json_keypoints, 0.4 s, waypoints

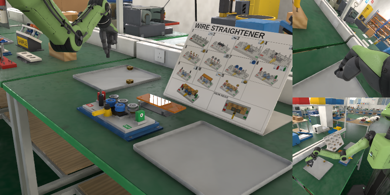R 703 -188 110, 0 0 -100, 100 -8 0, 3, tips 15 33 124, 16 58 125, 6 44 64, -10 42 57. Base. Camera -648 -693 423, 91 22 -35, 24 -97 1
{"arm": {"points": [702.9, -187.6, 229.6, 691.6, -187.0, 109.6, 715.0, -188.9, 109.7], "thumb": [15.1, 32.9, 124.1], "index": [15.7, 58.3, 125.5], "middle": [6.3, 44.4, 64.4], "ring": [-10.1, 41.8, 56.9]}, "base": [0.0, 0.0, 0.000]}

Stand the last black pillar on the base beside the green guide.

{"arm": {"points": [703.2, -187.5, 278.6, 693.2, -186.9, 158.6, 713.1, -188.5, 158.6], "thumb": [16.8, 44.0, 121.0], "index": [17.6, 47.7, 122.2], "middle": [6.3, 45.4, 62.9], "ring": [-10.1, 43.0, 55.8]}, "base": [-0.2, 0.0, 0.000]}
